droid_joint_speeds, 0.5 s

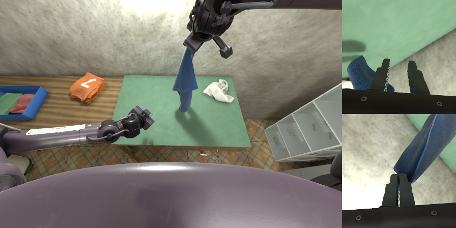R joints 126 30 -107 109 -72 -16 118, 587 -91 507, 73 -1 -68, -52 64 -57, 2. L joints 50 57 -98 121 6 -55 45, 470 123 186, 72 -15 -68, 56 72 42, 28. Torso joints 845. Base. Head 0 60. Camera 122 1 779, 50 0 -87, 0 -100 0

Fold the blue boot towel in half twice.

[-0.07, -0.04, 0.07, -0.15, -0.06, 0.14, 0.28, 1.00, -0.01, -0.36, -0.41, -0.09, 1.35, -0.01, -0.52, 0.75, -0.001, 0.000, 0.000, 0.000, 0.00, 0.00]
